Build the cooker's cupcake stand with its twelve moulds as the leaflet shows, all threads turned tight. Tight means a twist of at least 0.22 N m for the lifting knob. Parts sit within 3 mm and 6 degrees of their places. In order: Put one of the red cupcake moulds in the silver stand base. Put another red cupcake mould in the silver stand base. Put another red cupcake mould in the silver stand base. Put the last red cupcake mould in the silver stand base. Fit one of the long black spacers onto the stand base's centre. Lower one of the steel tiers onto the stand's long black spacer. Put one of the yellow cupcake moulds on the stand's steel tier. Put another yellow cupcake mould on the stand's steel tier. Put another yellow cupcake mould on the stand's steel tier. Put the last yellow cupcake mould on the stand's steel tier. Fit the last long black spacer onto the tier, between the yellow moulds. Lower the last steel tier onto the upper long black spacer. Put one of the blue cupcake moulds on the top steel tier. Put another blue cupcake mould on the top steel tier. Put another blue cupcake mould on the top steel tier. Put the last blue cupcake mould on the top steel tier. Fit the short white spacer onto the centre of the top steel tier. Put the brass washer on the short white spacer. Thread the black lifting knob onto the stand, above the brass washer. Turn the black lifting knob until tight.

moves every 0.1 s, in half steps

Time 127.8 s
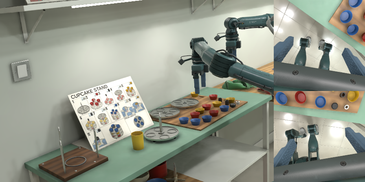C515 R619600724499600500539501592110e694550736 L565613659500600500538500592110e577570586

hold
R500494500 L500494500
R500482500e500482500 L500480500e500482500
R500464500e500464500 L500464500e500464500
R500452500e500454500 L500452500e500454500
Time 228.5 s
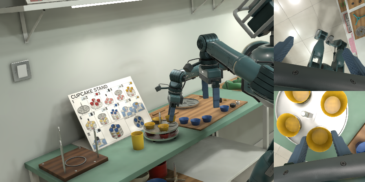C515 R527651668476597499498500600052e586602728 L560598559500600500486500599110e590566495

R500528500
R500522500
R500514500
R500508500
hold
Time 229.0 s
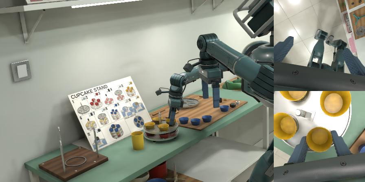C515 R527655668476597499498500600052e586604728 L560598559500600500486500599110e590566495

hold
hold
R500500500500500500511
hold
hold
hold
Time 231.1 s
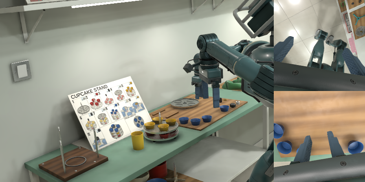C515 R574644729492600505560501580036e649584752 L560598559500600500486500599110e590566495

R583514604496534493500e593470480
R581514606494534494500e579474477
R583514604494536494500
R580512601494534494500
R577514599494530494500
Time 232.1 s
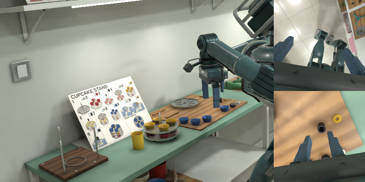C515 R610654775500600499589501546036e674574744 L560598559500600500486500599110e590566495

R504516507
hold
hold
hold
R500522497e499508501
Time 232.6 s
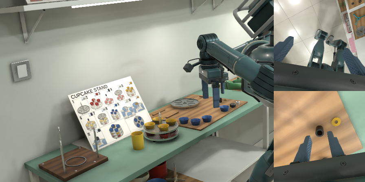C515 R611656776500600500589500546036e674575744 L560598559500600500486500599110e590566495

R500544497e492514506
R499544499
R500530500
R501516501
R500506500
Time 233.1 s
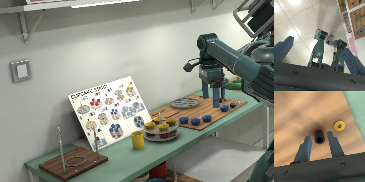C515 R611665776500600500589500546036e671577745 L560598559500600500486500599110e590566495

hold
hold
R500498500500502500479
hold
R500500500
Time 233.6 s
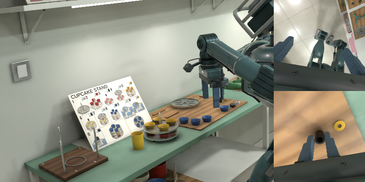C515 R611665776500600500589500545021e671577745 L560598559500600500486500599110e590566495

hold
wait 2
R500496500500500500492
R500466500
R496434493500498500500
R474422469500496500500
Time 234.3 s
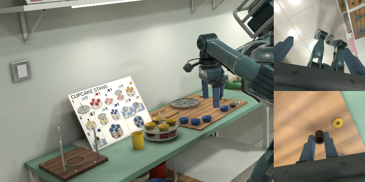C515 R611658775500600500589500545020e674575744 L560598559500600500486500599110e590566495

R449432441499494499500
R429454421500490497500
R419474408500486500500e460520520
R415482404500484500500e448528524
R415482404500484500500
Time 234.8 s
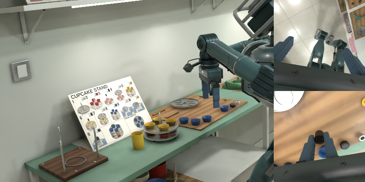C515 R592646754500600500584500554020e666578748 L560598559500600500486500599110e590566495

R416482406500486500500
R418482404500486500500
R416482403500484500500
R415484404500484500500
R415484404499484501500
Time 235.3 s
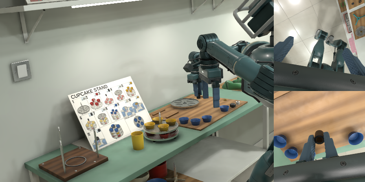C515 R569641728501600500575499566020e640587753 L560598559500600500486500599110e590566495

R416482406499484501500e383526488
R416482406500484500500
R415482404500486500500
R415482404500486500500
R415482404500484503500
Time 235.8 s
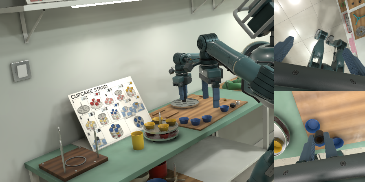C515 R546636702501600500566499575020e607593745 L560598559500600500486500599110e590566495

R416482403500484503500
R418484404499486501500
R419486408500486500500
R423490413500488500500
R433494423499492501500
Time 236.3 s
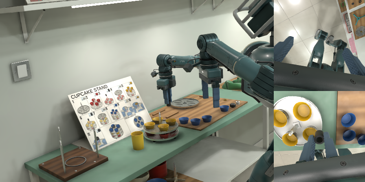C515 R525632677502600500555499583020e581593724 L560598559500600500486500599110e590566495

R445498437500496503500
R455502452
R467504465
R482504482
R494502494
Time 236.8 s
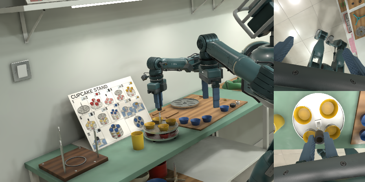C515 R514633665501600500554500584020e572591711 L560598559500600500486500599110e590566495

hold
hold
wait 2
R500502500
R499506501
R499510501
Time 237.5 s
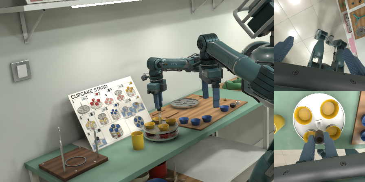C515 R514633665500600500554500584020e572592711 L560598559500600500486500599110e590566495

R499512501
R500510500497500500500
R500510500
R500510500500500500500
R500512500
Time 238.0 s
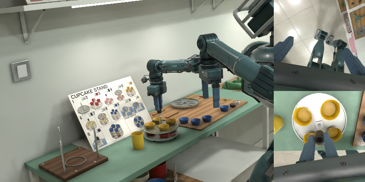C515 R514636665500600499554500584020e572593711 L560598559500600500486500599110e590566495

R500512500
R500512500
R500510500
R500510500
R500510500
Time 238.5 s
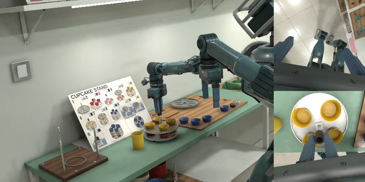C515 R514639665500600500554500584020e572594711 L560598559500600500486500599110e590566495

R500510500
R500510500
R500512500
R500510500
hold
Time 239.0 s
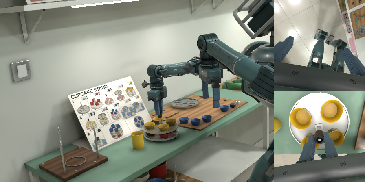C515 R514642665500600500554500584020e573596711 L560598559500600500486500599110e590566495

hold
hold
R500516500
R500534500
R500542500
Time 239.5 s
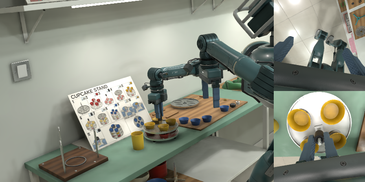C515 R514647665501600500554500584020e573597711 L560598559500600500486500599110e590566495

R500538500
R500532500
R500522500
R500512500
hold
